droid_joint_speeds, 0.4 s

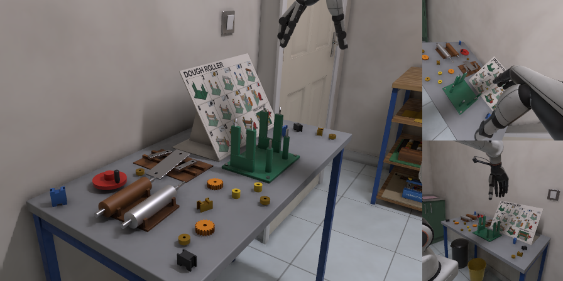R joints 30 -13 107 4 65 -55, 511 -166 358, 0 0 -100, 100 0 0, 136, tips 21 -16 175, 30 148 177, 6 149 178, -18 150 173, -40 147 146. Torso joints 483. Base. Camera 536 955 496, 22 -90 -38, -97 -24 1

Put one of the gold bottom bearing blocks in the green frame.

[0.00, 0.00, 0.00, 0.00, 0.01, -0.01, 0.00, 0.000, 0.000, 0.000, 0.000, 0.000, 0.000, 0.000, 0.000, 0.000, 0.000, 0.000, 0.000, 0.000, 0.000, 0.000, 0.000, 0.129, 0.158, -0.339]
